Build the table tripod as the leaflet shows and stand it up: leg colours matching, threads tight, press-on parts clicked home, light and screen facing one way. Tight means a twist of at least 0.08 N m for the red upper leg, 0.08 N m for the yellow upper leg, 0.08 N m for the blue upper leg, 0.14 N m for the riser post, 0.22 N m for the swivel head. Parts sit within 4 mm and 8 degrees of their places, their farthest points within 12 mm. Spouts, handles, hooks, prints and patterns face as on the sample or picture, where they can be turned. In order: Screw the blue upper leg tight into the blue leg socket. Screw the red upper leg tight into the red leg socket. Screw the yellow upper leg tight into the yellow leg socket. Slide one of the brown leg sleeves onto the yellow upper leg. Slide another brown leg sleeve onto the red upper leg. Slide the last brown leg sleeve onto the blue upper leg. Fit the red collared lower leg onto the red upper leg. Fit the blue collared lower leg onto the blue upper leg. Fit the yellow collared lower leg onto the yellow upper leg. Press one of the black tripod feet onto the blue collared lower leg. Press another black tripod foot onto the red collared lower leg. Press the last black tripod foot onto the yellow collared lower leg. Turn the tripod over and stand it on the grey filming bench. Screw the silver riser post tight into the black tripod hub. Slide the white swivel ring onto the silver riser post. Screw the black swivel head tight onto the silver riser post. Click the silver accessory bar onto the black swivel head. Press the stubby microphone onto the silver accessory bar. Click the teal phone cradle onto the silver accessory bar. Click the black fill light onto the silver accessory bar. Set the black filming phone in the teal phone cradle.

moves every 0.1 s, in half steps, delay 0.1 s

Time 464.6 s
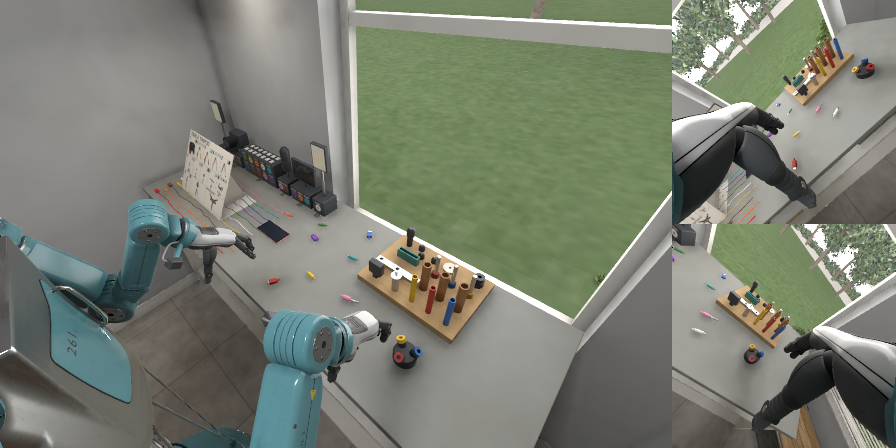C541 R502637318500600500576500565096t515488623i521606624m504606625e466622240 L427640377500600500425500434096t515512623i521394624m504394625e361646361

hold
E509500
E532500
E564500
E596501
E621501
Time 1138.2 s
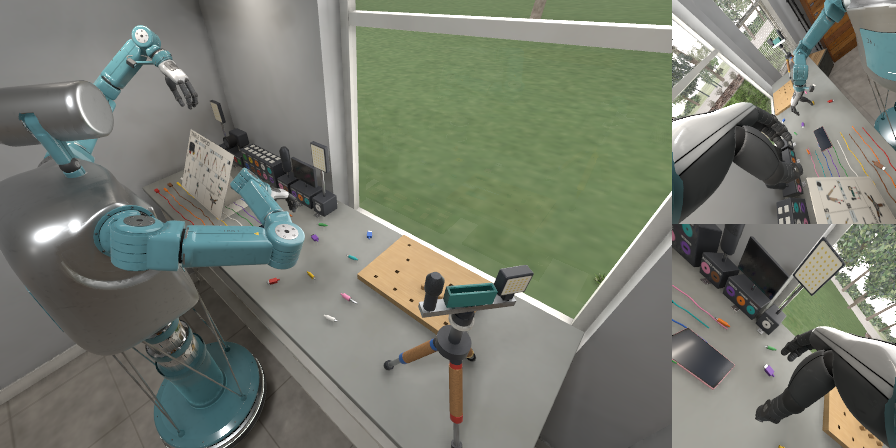C541 R441673468500600500570500571084t515497624i524596625m507596626e460633386 L361590529502600500414502552036t515479624i524428625m506428625e292582512

hold
hold
E498500
E483498
E457495
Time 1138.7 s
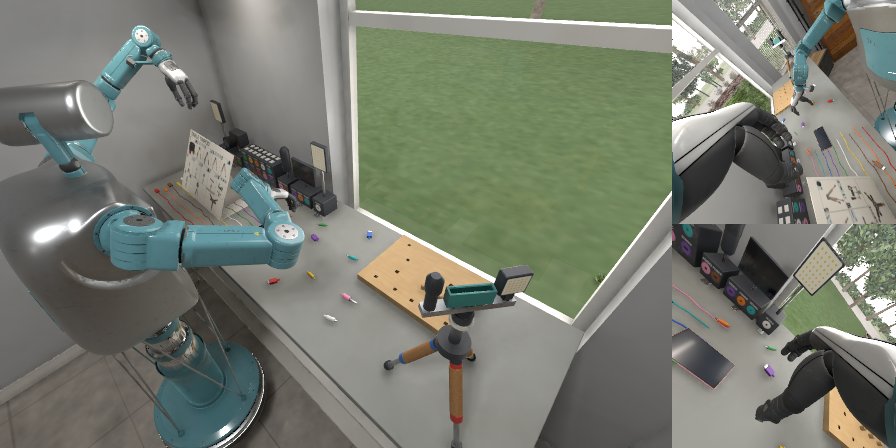C541 R440673468500600500570500571084t515497624i524596625m507596626e459633386 L361591529502600500414502551036t515479624i524428625m506428625e292582512

E423492
E393489
E370486
E360485
E362485
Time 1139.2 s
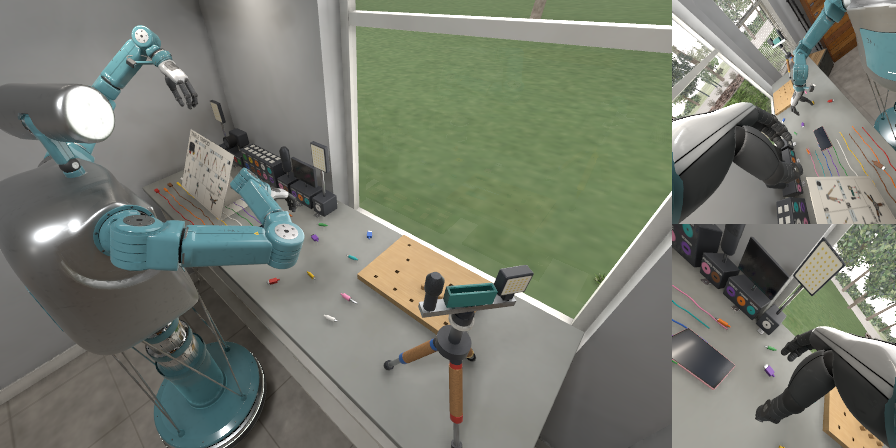C541 R440673468500600500570500571084t515497624i524596625m507596626e459633386 L361591529502600500414502551036t515479624i524428625m506428625e292582512

E377486
E403489
E438493
hold
hold
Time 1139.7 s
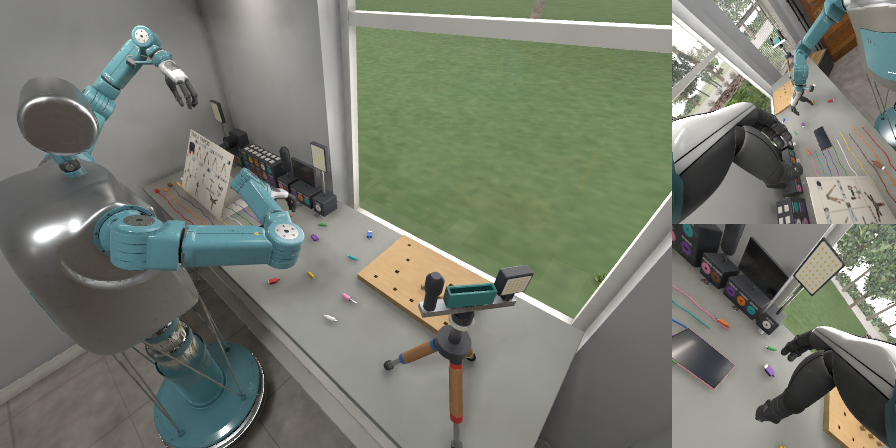C541 R440673468500600500570500571084t515497624i524596625m507596626e459633386 L361591529502600500414502551036t515479624i524428625m506428625e292582512

hold
hold
hold
hold
R496504507
R488510514
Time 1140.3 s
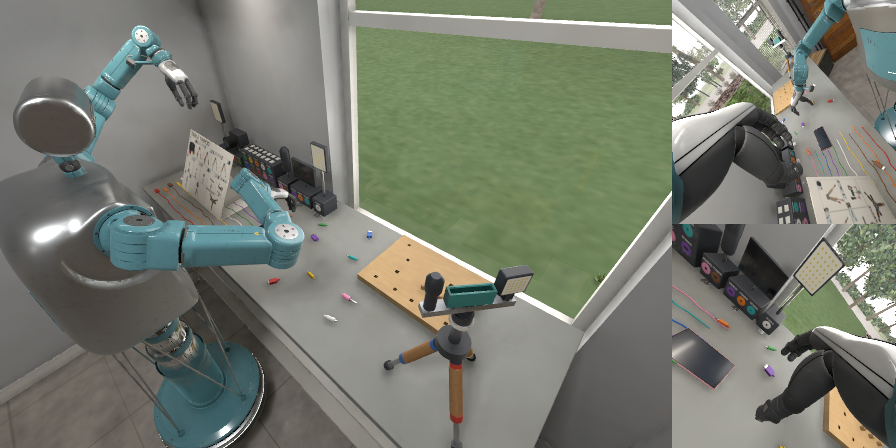C541 R440673468500600500570500571084t515497624i524596625m507596626e459633386 L361591529502600500414502551036t515479624i524428625m506428625e292582512

R480520527
R472526539
R462534550
R457542558
R456548560
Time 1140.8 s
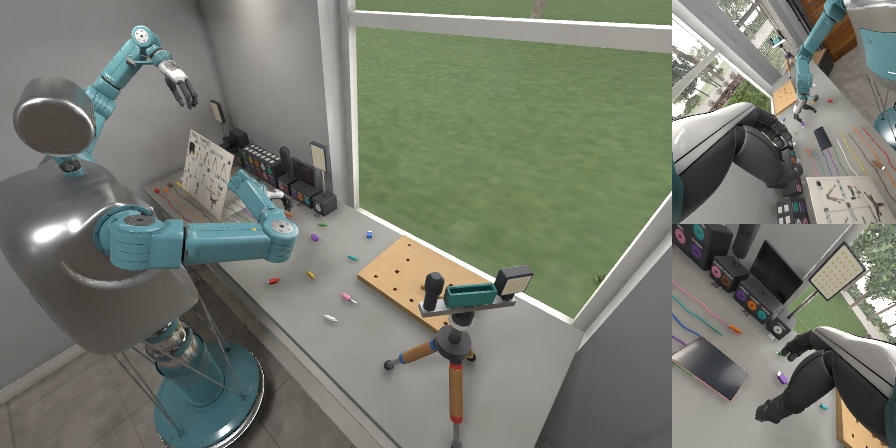C541 R434679476500600500570500571084t515497624i524596625m507596626e454636395 L361591529502600500414501551036t515479624i524428625m506428625e292582512

R459550555e457518551
R467552543e463516538
R476550532
R484546521
R491538511
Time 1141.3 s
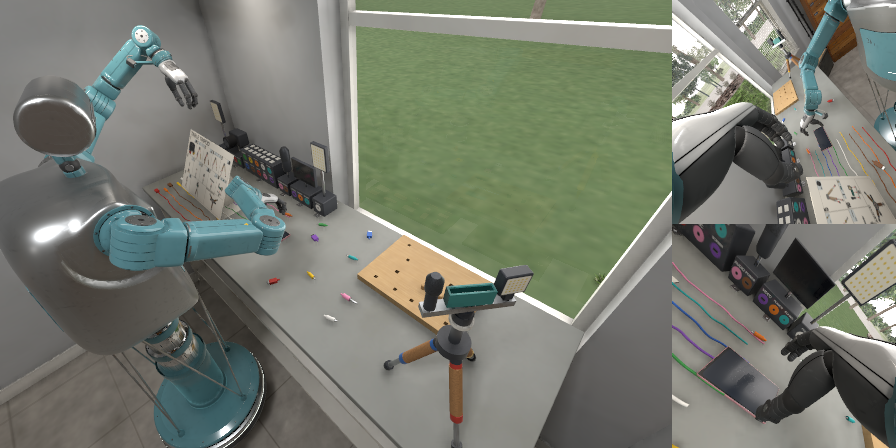C541 R424693490500600500570500571084t515497624i524596625m507596626e443642407 L361591529502600500414502551036t515479624i524428625m506428625e292582512

R498528503
R500518500
R500508500
hold
R500500500
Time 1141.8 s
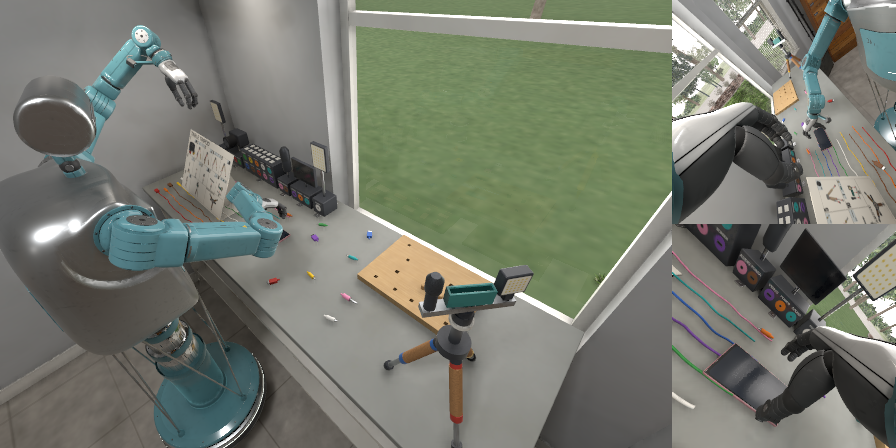C541 R423699491500600500570500571084t515497624i524596625m507596626e440645408 L361590529502600500414502551036t515479624i524428625m506428625e292582512

hold
R500502500
R500508500
R498518499
R498536499
R498550499
R500552500
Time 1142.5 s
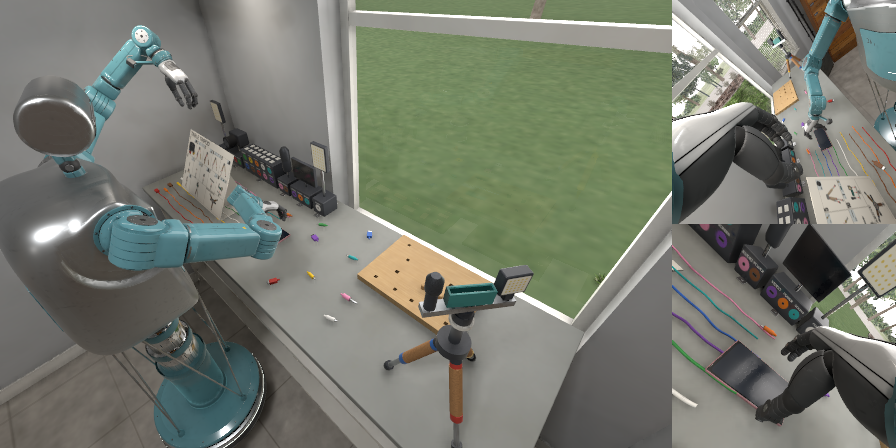C541 R423702491500600500570500571084t515497624i524596625m507596626e439647407 L361591529502600500414502551036t515479624i524428625m506428625e292582512

R501544498t500503500i500496500m500498500e491510499
R501528498t500506500i500494500m500496500
R500514500i500494500m500496500
Rt500505500i500494500m500495500
R498504499499500502500t500505500i500494500m500495500
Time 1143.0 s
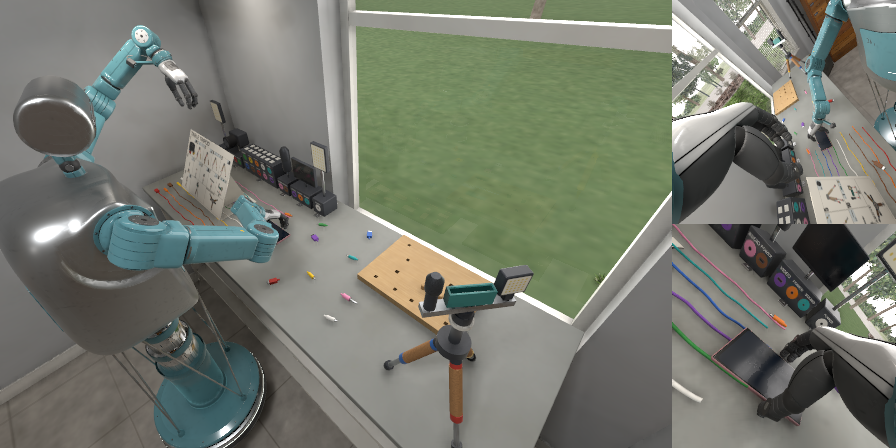C541 R423712491501600500570499571075t515502624i524591625m507594625e437650407 L361590529502600500414502551036t515479624i524428625m506428625e292582512

Rt500501500i500494500
Rt500499500i500499500m500495500
Rm500495500
R497504498m500495500
R497506498m500495500
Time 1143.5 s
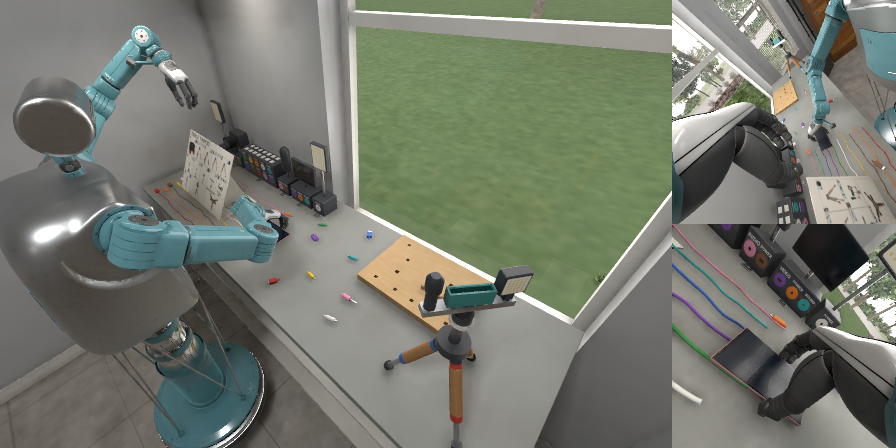C541 R423712491500600501570499571072t515502624i524588625m506590625e437650407 L361591529502600500414502551036t515479624i524428625m506428625e292582512

R498508499m500495500
R498512499t500501500
R497514498m500495500
R498516496
Rm500495501
hold
Rm500495501
R496518495
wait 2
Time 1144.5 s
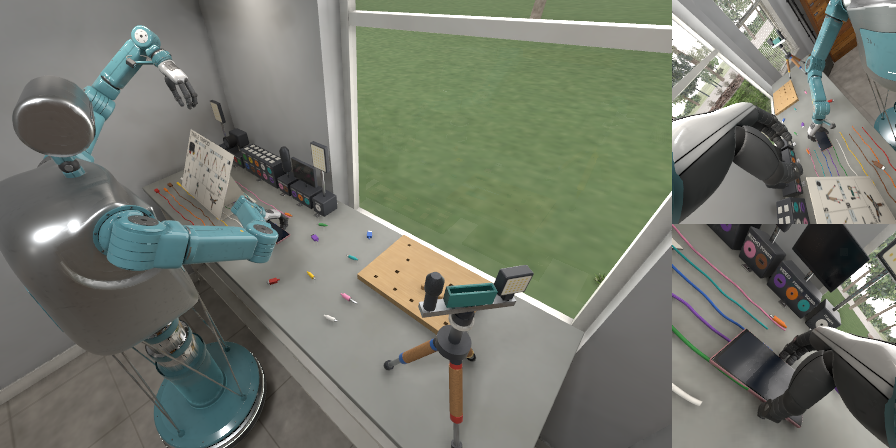C541 R423713491501600501570499571071t514500624i524587625m506586625e436650407 L361590529502600500414502551036t515479624i524428625m506428625e292582512

R496516495i500499500m500500501
R497512493t501511501i500495500m500496500
R497508493t502518500i500492500m500493499
R498500496t502522500i499490500m500489499
R499488497499500502500
R501474498t501520499i499489500m500489499
R500466500
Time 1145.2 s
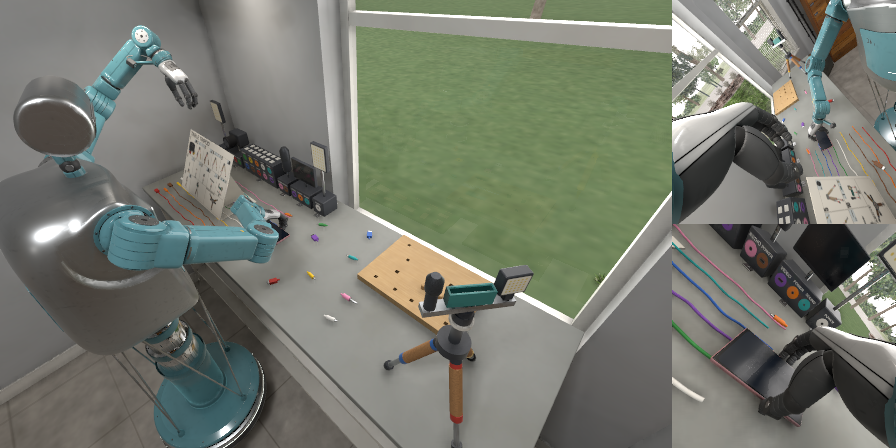C541 R423712490500600500570500571067t515504624i524586625m506586625e437650407 L361591529502600500414502551036t515479624i524428625m506428625e292582512

R500466500
R502472501
R502480501
hold
hold
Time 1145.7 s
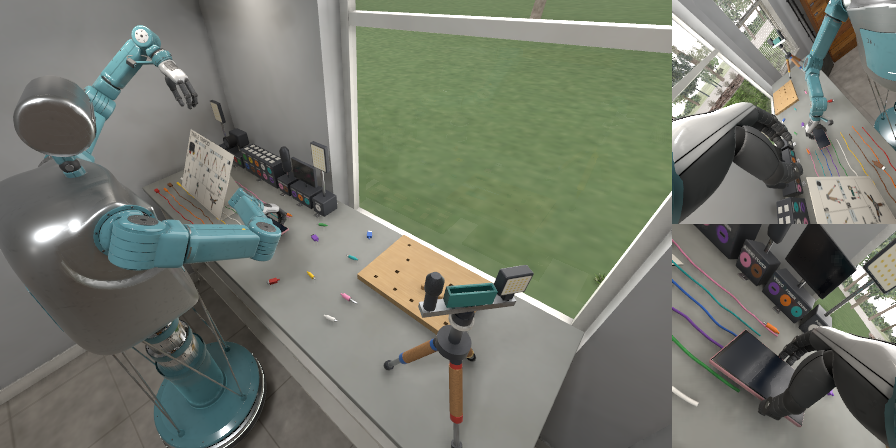C541 R423705490500600500570500571066t515504624i524585626m506585625e439647407 L361590529502600500414502551036t515479624i524428625m506428625e292582512

hold
R503496499503496499500
R510492499506492499500
R518488498508488498500
R527484496512482496500e535486468
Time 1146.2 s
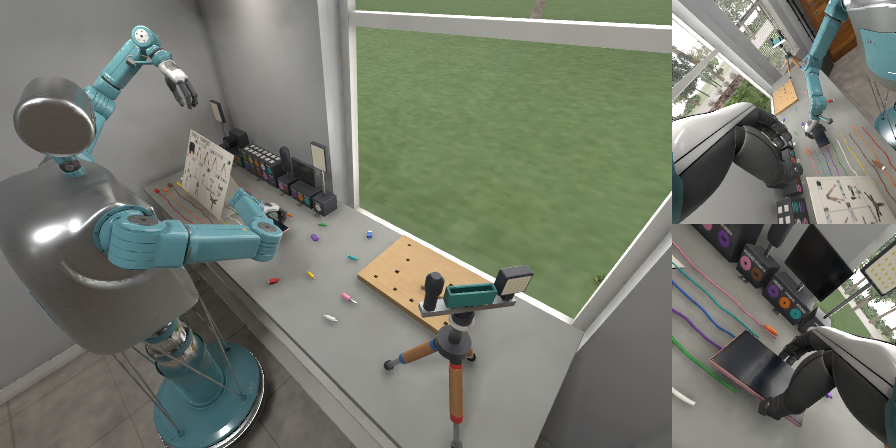C541 R424704490500600501569499572066t515504624i524585626m506585625e440647406 L361591529502600500414502551036t515479624i524428625m506428625e292582512

R534476492518474495500t500521499
R541470489523468491500
R544462484525464488500
R543456478524460485500
R538450472527458482500
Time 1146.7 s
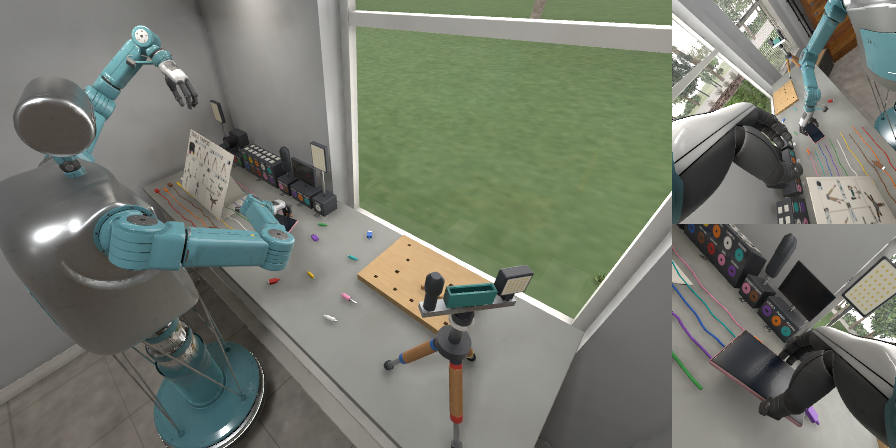C541 R434697489505598520547480586066t514504624i524585626m506585625e452643392 L361591529502600500414502551036t515479624i524428625m506428625e292582512

R530448465526458479500
R525446462524460478500
R523442462525462476500e527464427
R521440464525462473500
R522440467525462473500
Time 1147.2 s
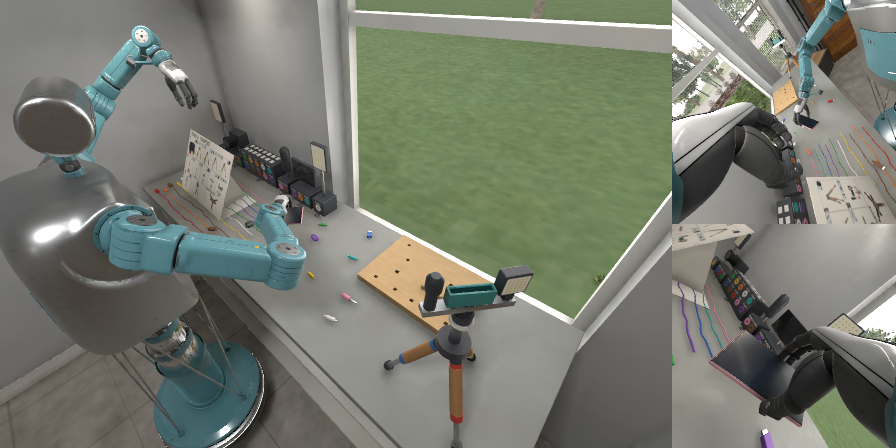C541 R442682481512588545506454589066t514504624i524585626m506585625e462635371 L361591529502600500414502551036t515479624i524428625m506428625e292582512

R522440467523462472500
R521440464523460472500
R524442461523460472500
R525444459523462472500
R523444455522462471500
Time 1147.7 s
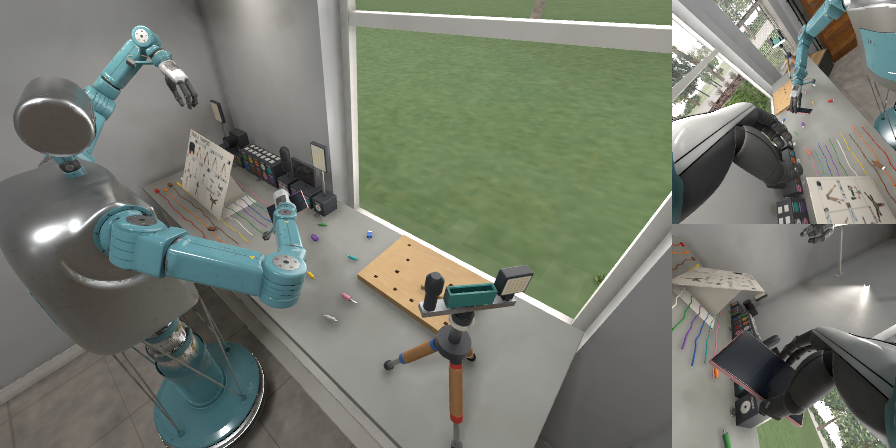C541 R449665472513572568462440570066t514504624i524585626m506585625e464628353 L361591529502600500414502551036t515479624i524428625m506428625e292582512

R522444452523464469500
R520442451525466469500
R518442452525468469500
R518440452526470467500
R516438453529472467500
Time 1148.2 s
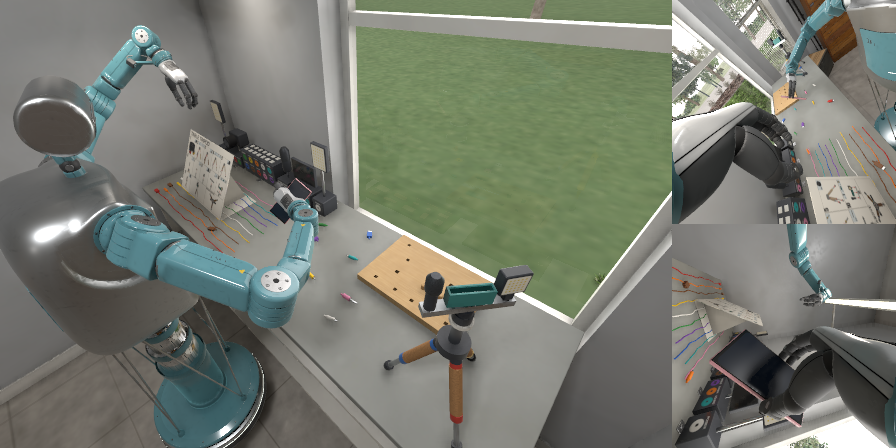C541 R454649459506552585426445539066t514504624i524585626m506585625e462624341 L361591529502600500414502551036t515479624i524428625m506428625e292582512

R515436452532474466500
R513438451535474465500
R511438450535476465500
R508442448532478466500
R507448449528478468500
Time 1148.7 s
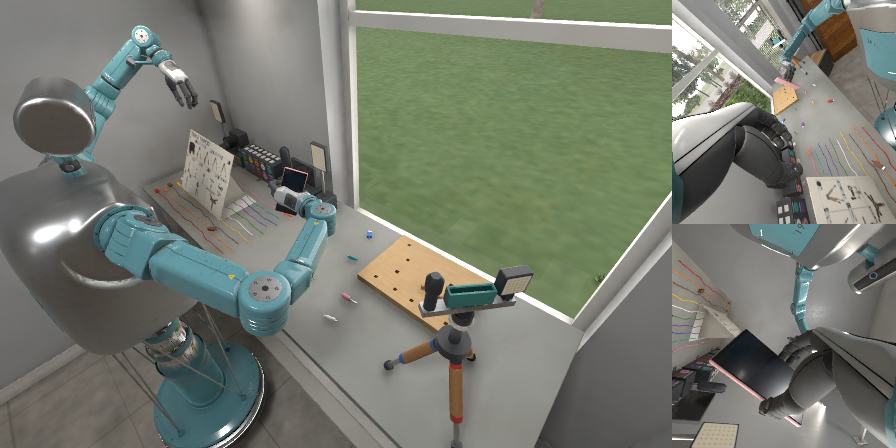C541 R458631446496524597406467504066t514504624i524585626m506585625e460619334 L361591529502600500414502551036t515479624i524428625m506428625e292582512

R506456454524480470500
R504464462519484474500
R502474468516488479500
R502482475512492486500
R503488485506494492500
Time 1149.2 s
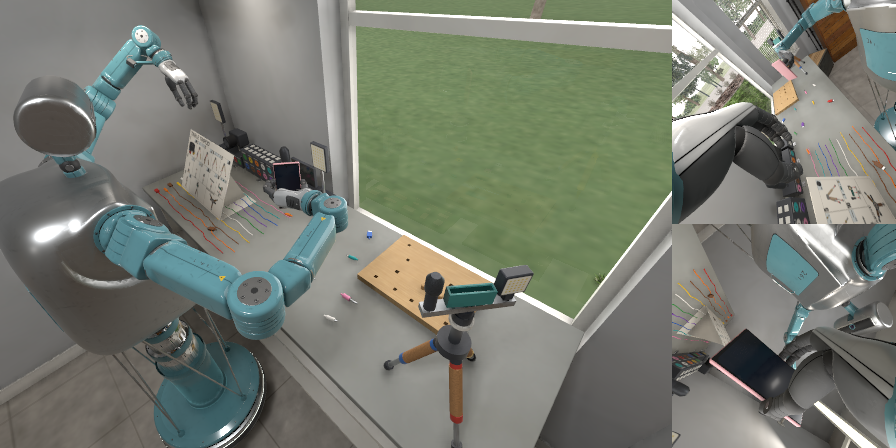C541 R459619434484506598401494484066t514504624i524585626m506585625e459614329 L361591529502600500414502551036t515479624i524428625m506428625e292582512

R502494494503498495500
R501498498501500498500
hold
hold
hold
